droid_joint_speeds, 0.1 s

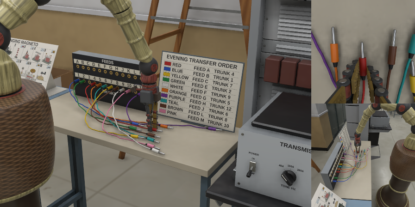R joints 15 51 27 76 -5 25 66, 634 -176 20, 0 -4 -100, -97 -24 1, 13. Torso joints 425. Base. Camera -649 -1320 803, 70 61 -36, 65 -76 -1

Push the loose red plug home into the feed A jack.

[0.00, -0.08, 0.00, 0.05, 0.01, 0.03, -0.01, 1.00, 0.000, 0.000, 0.000, 0.00]
